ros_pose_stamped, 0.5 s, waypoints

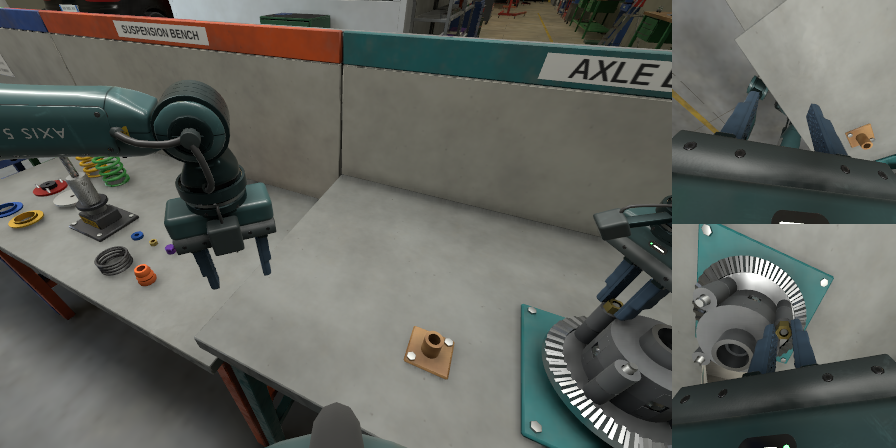R 353 -379 140, 0 0 -100, 99 16 0, 18. L 385 133 164, 0 0 -100, 36 -93 0, 58. Base. Camera 114 0 475, 77 0 -64, 0 -100 0
right_pose: {position: {x: 0.3527, y: -0.3792, z: 0.1396}, orientation: {x: -0.649, y: -0.761, z: 0.003, w: 0.000}}
right_gripper: {position: 0.0183}
left_pose: {position: {x: 0.3854, y: 0.1327, z: 0.1640}, orientation: {x: -0.983, y: -0.181, z: -0.001, w: 0.001}}
left_gripper: {position: 0.0584}
base: {forward: 0.0000, left: 0.0000, turn_left: 0.000}

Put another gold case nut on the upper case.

right_pose: {position: {x: 0.3537, y: -0.3786, z: 0.1546}, orientation: {x: -0.648, y: -0.761, z: 0.003, w: 0.001}}
right_gripper: {position: 0.0333}
left_pose: {position: {x: 0.3856, y: 0.1327, z: 0.1639}, orientation: {x: -0.983, y: -0.181, z: 0.000, w: 0.001}}
base: {forward: 0.0002, left: 0.0001, turn_left: 0.000}
